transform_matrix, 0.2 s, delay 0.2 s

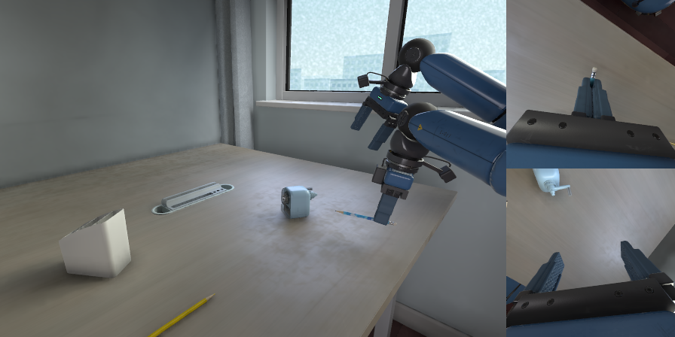R 535 -166 208, 44 3 -90, 78 -52 37, 94. L 410 -13 56, 18 6 -98, -35 94 -1, 5. Camera 195 600 355, 69 -66 -29, -70 -72 -1
right matrix: 0.450 0.775 0.443 0.535 0.856 -0.515 0.031 -0.166 0.253 0.365 -0.896 0.208; gripper: 0.094
left matrix: -0.919 -0.350 0.182 0.410 -0.344 0.937 0.061 -0.013 -0.192 -0.006 -0.981 0.056; gripper: 0.005

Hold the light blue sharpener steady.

right matrix: 0.469 0.809 0.354 0.558 0.853 -0.519 0.057 -0.119 0.229 0.275 -0.934 0.185
left matrix: -0.936 0.193 0.295 0.457 0.208 0.978 0.020 0.048 -0.284 0.080 -0.955 0.083; gripper: 0.000
